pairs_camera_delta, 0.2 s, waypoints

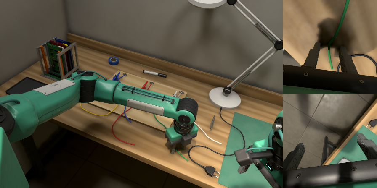R 270 223 555, -6 77 64, -31 -62 72, 110. L 142 214 947, -4 75 66, 92 -23 32, 40. Camera 1581, 6 -76 -64

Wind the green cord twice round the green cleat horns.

R: position x=-1 y=+0 z=+1 | L: position x=-9 y=-17 z=-27 rotation rx=+0.1 ry=+0.0 rz=-0.1
